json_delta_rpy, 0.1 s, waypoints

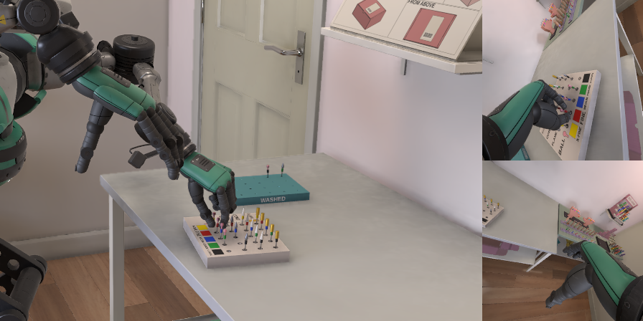R 370 -418 293, 0 0 -100, 100 0 0, 96, tips 15 -12 123, 21 106 124, 4 106 125, -13 107 122, -28 104 102. L 510 13 45, 21 13 -97, -84 53 -11, 2, tips 15 -34 125, 16 -59 126, 6 -43 72, -10 -40 65, -22 -39 58. Camera 438 -1421 614, 8 95 -30, 100 -7 4

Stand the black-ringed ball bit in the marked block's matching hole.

{"right": {"position": {"x": -0.5, "y": -0.8, "z": -0.1}}, "left": {"position": {"x": -0.3, "y": -0.3, "z": 0.4}, "grip": 0.05, "thumb": {"thumb_x": 0.1, "thumb_y": 2.1, "thumb_z": 0.0}, "index": {"index_x": -0.5, "index_y": -1.0, "index_z": 0.1}, "middle": {"middle_x": -0.4, "middle_y": -0.6, "middle_z": 0.6}, "ring": {"ring_x": -0.3, "ring_y": -0.3, "ring_z": 0.2}, "little": {"little_x": 0.1, "little_y": 0.6, "little_z": 0.2}}}
